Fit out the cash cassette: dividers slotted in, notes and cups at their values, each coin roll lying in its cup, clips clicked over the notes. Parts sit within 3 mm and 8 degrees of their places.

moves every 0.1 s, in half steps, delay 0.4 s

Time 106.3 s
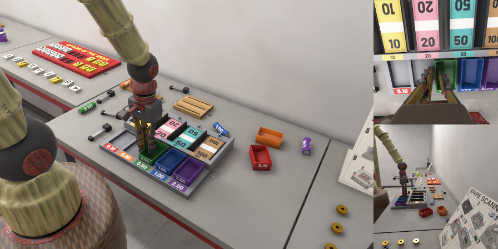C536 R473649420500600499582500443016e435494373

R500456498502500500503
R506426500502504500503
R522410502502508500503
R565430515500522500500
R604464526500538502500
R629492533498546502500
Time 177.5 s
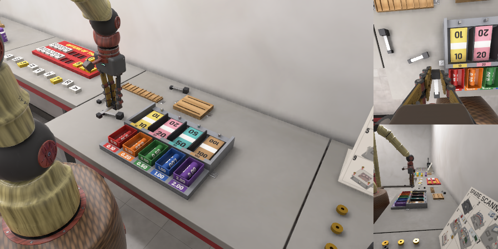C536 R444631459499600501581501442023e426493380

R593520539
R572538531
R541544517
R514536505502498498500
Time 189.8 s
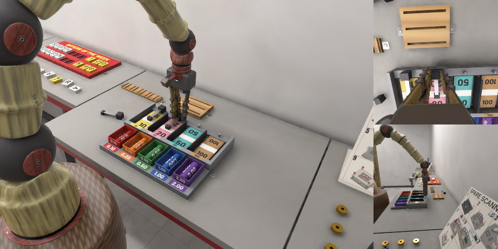C536 R498646463500600500582500443023e454506401

R498494496
R498492496
hold
hold
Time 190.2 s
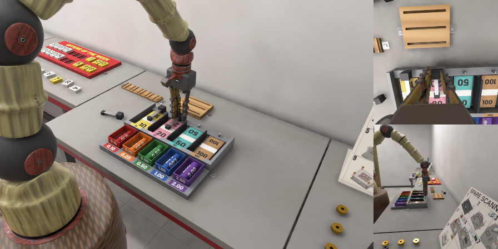C536 R498646463500600500582500443023e453506400

R498494496500502500510
hold
hold
hold
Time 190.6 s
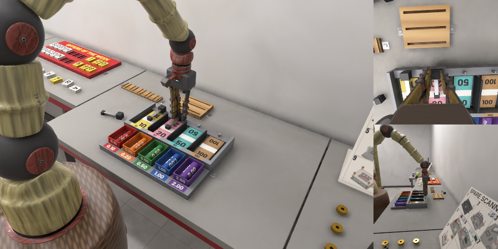C536 R498646463500600500582500443023e453505400

R500498498500500500500
hold
hold
hold
hold
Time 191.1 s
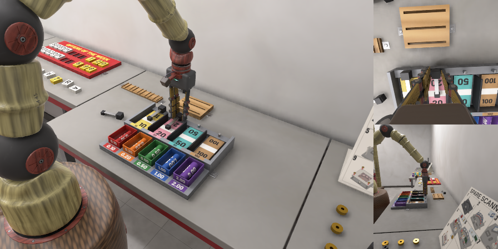C536 R498646463500600500582500443033e453505399

R500478496
R496458496500502500503
R480432501500512500500
R456422503500526500500
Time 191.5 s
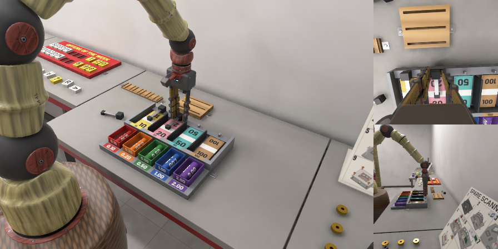C536 R498646463500600500582500443033e453505400

R419444510500550500500
R385478517500570502500
R369498520500580502500
R369500520500582502500
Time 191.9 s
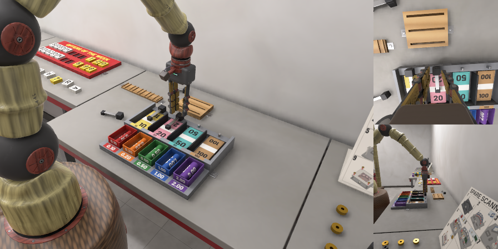C536 R498641463500600500581500441033e450502396

R369500518502584502500
R371502518502582502500
R379514515500576504500
R397528514500566504500
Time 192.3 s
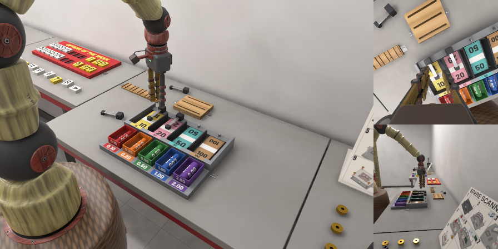C536 R475632467501600500545500411036e439497392

R434538507502542504500
R472536502502518502500
R494522498
hold
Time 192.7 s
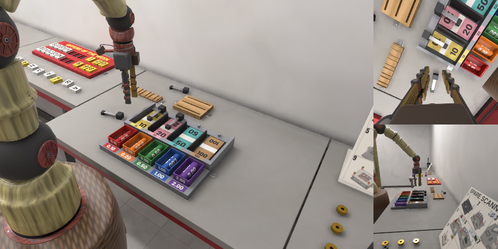C536 R449633471501600500487500401036e429496392

hold
hold
R500512496
R502528496500498500500
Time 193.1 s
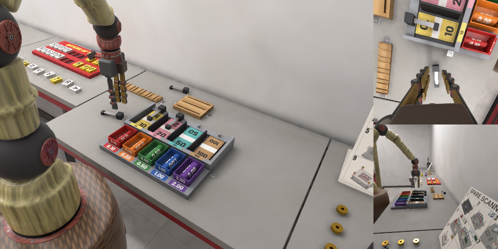C536 R440640472501600500468500405036e427499396

R502544498
R500552500500498500477
R500544496
R500526496
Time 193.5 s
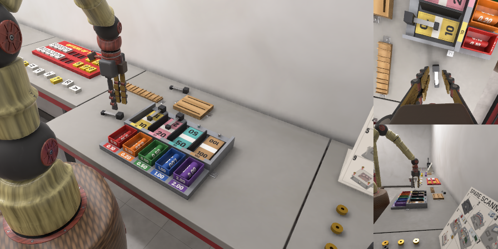C536 R440640472501600500468501405036e427499397

R500508496
R498500496
hold
hold
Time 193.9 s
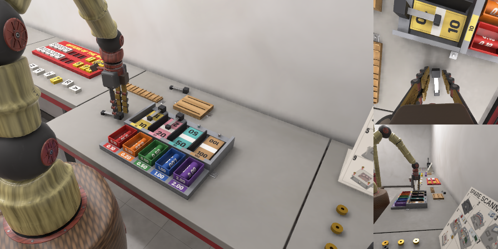C536 R440652472500600499470500405036e429504404

hold
hold
R500480498
R500460498
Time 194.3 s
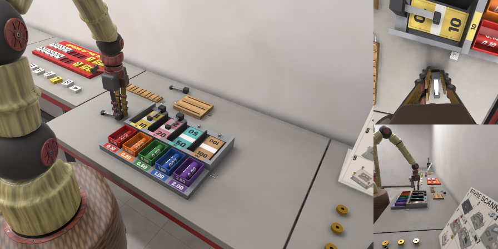C536 R440653472500600500470500405024e429504404

R500428496
R506408494500498500500
R537410487500482500500
R574434476498464500500
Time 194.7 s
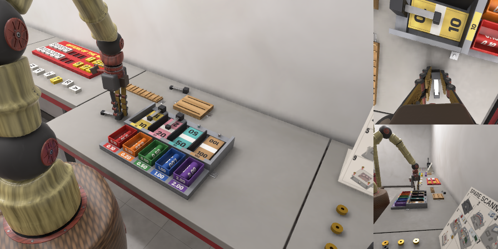C536 R440652472500600500470500405023e429504404

R608466468498450500500
R624488463500442500500
R627500460500438498500
R627500458498436496500
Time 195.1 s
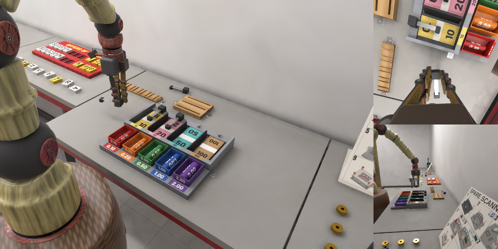C536 R441638472501600501472501404023e428497393

R627500458498436496500
R629500460500436498500
R629500460500438498500
R627502460500438496500
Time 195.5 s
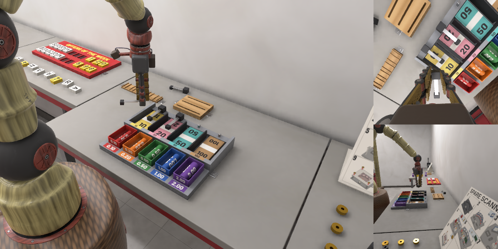C536 R468632465498600501515501401023e436496389

R616514463498444496500
R598530469498452496500
R561540479500470496500
R523538490500486498500
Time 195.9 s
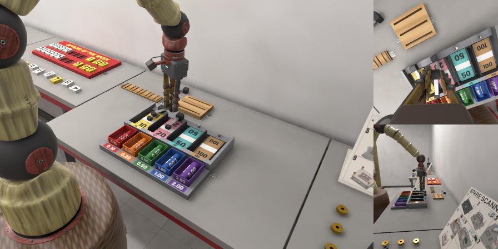C536 R495632457498600500558502418023e447498389

R502522496
hold
hold
hold
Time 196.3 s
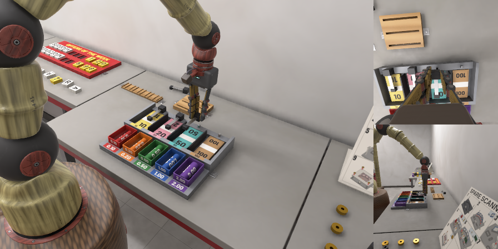C536 R515638451498600500581501442023e458503392

hold
hold
R500502500
R502506502502500498500
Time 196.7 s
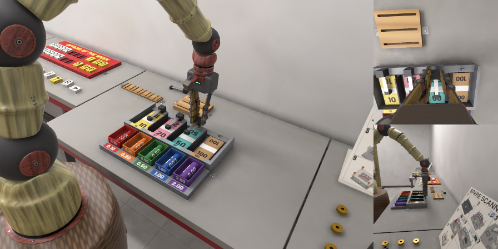C536 R515641451499600499582500443023e459504393

R502510500
R500510498
hold
hold
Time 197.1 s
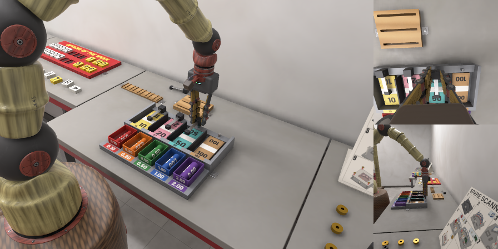C536 R515642451499600499582500443023e459505394

hold
hold
R500506498
R500514498
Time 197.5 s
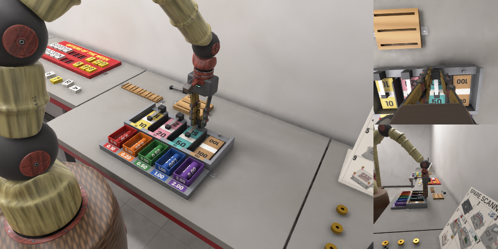C536 R516644451500600500582500443023e460505394

R500518498
R500518498
R500522498
R500524498
R500526498
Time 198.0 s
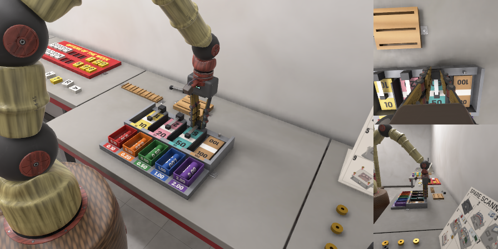C536 R516646451500600500582500443023e461506395

hold
hold
R500514496
R500504496
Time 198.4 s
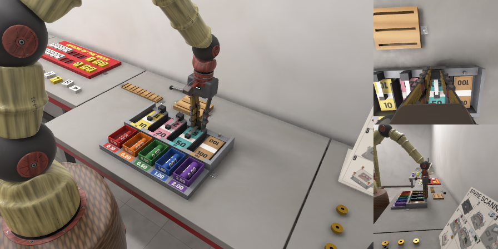C536 R516646451500600500582500443023e462507396

R500498496
R500494498
hold
R500492498
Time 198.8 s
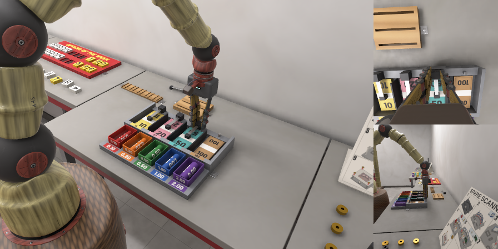C536 R516646451500600500582500443023e462507396

hold
hold
R500494498500500500510
R500496498
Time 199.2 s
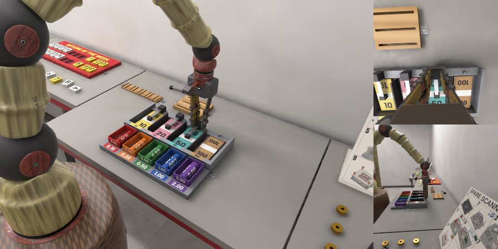C536 R516646451500600500582500443023e461506395

hold
hold
R498498496
hold
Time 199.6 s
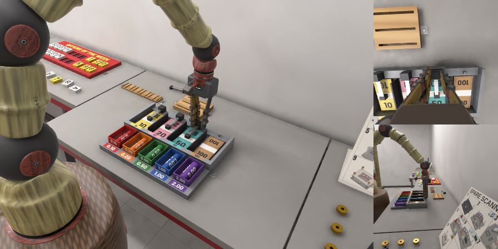C536 R516646451500600500582500443023e461506395

hold
hold
R500478496500500500503
R498458500502502500500
R495432518502512500500
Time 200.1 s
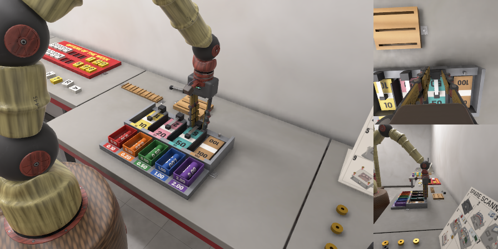C536 R516646451500600500582500443033e461506395

R491422543500524500500
R486442583500544500500
R480480614500562502500
R480500632500570502500
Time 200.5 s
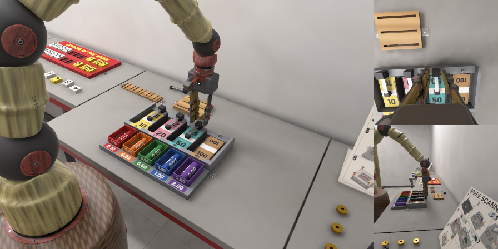C536 R515640452500600500581500442034e459504394

R480502632500572500500
R478498630502572500500
R475498628504572500500
R477498628504572500500
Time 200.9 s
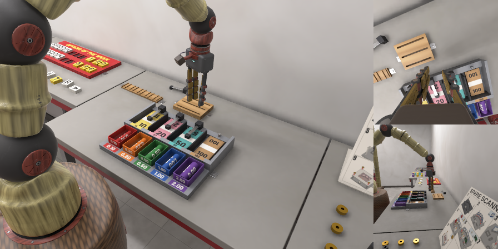C536 R512631471500600500556500417036e457505399

R479502628502570500500
R481514620502566502500
R482530604504558502500
R489538563504536500500
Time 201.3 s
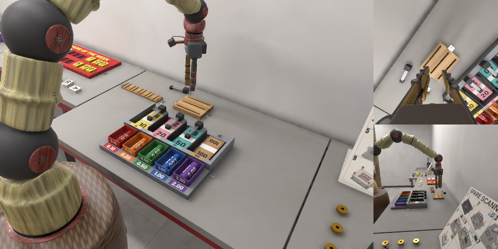C536 R508632500500600499506499400036e459514416

R494536523502516500500
R498518500
R500504496
hold
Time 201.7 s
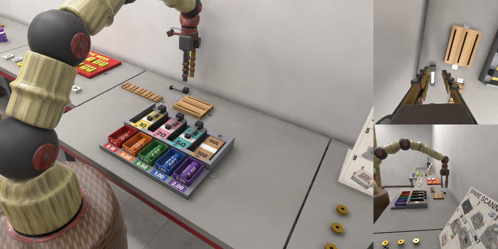C536 R504636524500600499462499407036e460529433

hold
hold
hold
R500510496
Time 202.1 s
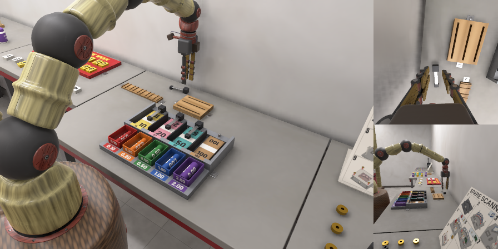C536 R504640525500600500459500409036e461534436

R502526496
R502544496
R500552498502500500477
R498544496
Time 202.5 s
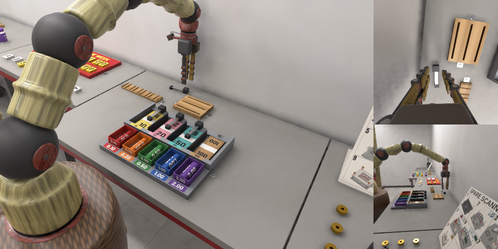C536 R504641526500600500459500409036e461534436

R498526494
R500506496
hold
hold
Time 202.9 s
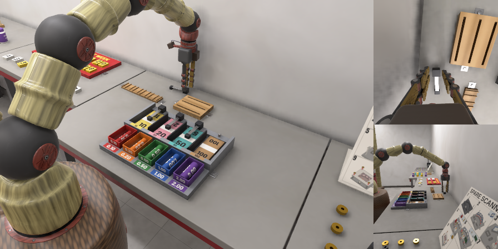C536 R504651526500600500459500409036e462538438

R500496498
hold
hold
hold
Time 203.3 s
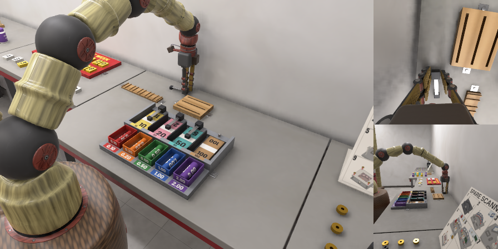C536 R504654525500600501459500409029e462539438

R498480496
R498460496
R500426498
R501408490500496500500
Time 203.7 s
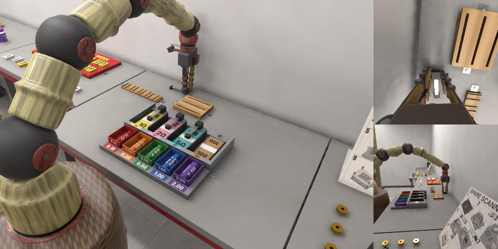C536 R505654525500600500459500409023e462539439

R511410461500482500500
R522432424498468500500
R534462395498454500500
R539486379498446500500
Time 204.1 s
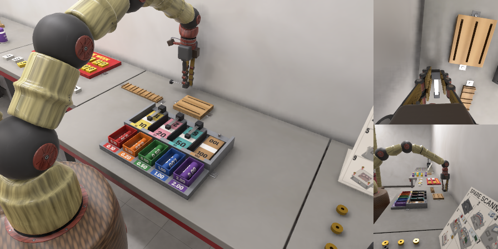C536 R505643525500600501459501409023e461535437

R541500373498444500500
R541498375498444500500
R539498375498442500500
R539498373498442498500
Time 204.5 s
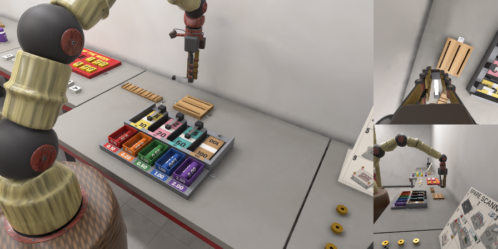C536 R510632509500600501485501401023e461522425

R541498373498442498500
R541498373498442500500
R541498375498444500500
R541502375498444498500
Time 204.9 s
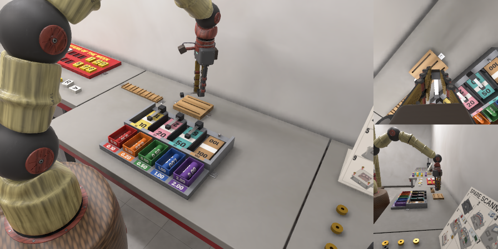C536 R519632482499600501527501404023e462512410

R538514385498448498500
R531528401498456498500
R520536440498472498500
R508536477
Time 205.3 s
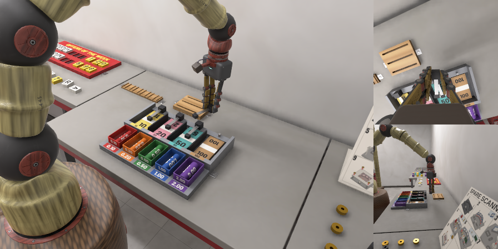C536 R527633456499600501564501423023e463506396

R502524496
hold
R500494498500500500500
hold
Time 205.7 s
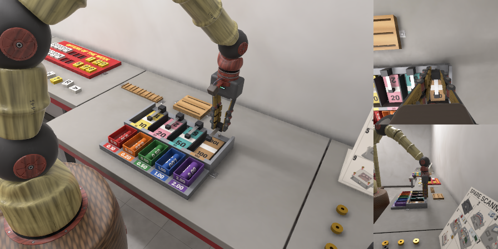C536 R533639439499600500582501443023e466505388

R500496498
hold
R498502500
R498506500502500498500
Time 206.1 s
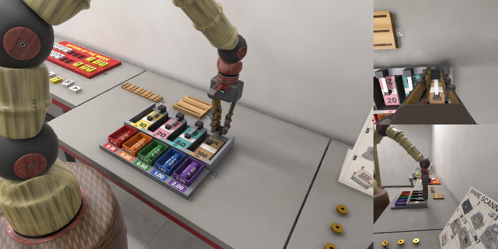C536 R533641439499600499582500443023e467506389

R500510500
R500508498
R500504496
hold
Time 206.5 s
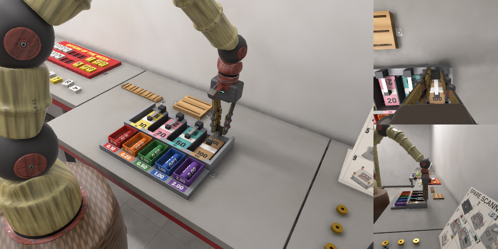C536 R533642439499600499582500443023e467506389

hold
hold
R498506498
R498516498
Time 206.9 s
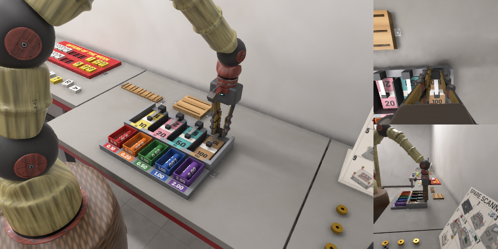C536 R533644439500600500582500443023e468507390

R500520498
R500516498
R498520498
R498524498
hold
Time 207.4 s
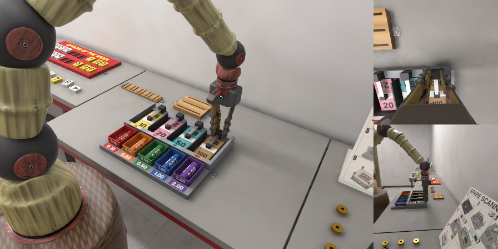C536 R533646439500600500582500443023e469508390

hold
R498514496
R498504496
R498498496
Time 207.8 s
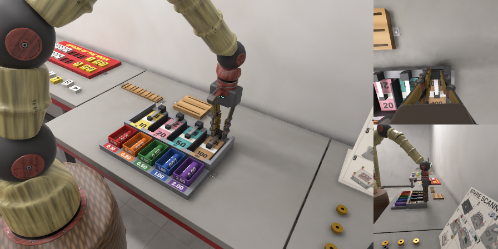C536 R533646439500600500582500443023e470509391

R498494496
hold
hold
R498494498502500500510
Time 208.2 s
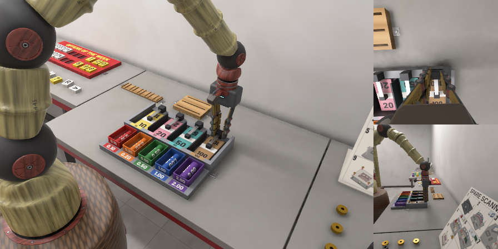C536 R533646439500600500582500443023e470509391

R498496498
hold
hold
hold
hold
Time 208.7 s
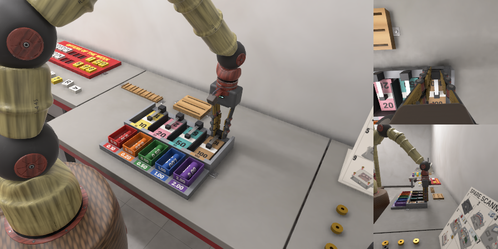C536 R533646439500600500582500443023e469508390

hold
hold
R500498496500500500500
hold
hold
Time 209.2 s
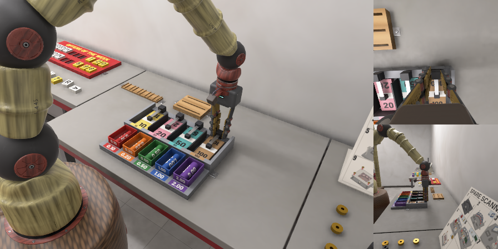C536 R533646439500600500582500443029e469508390

hold
R500482498
R500464496500500500540
R496436494500500500540
R489416491500500500540
R474404480500500500540
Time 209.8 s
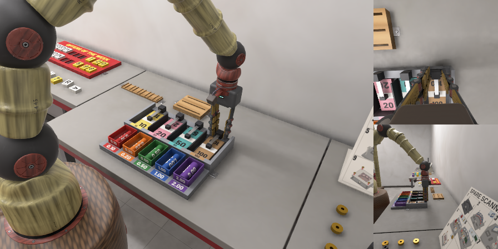C536 R533646439500600500582500443033e469508390

R455406465500500500540
R438414454500500500540
R428424447500500502540
R430432447498500502540
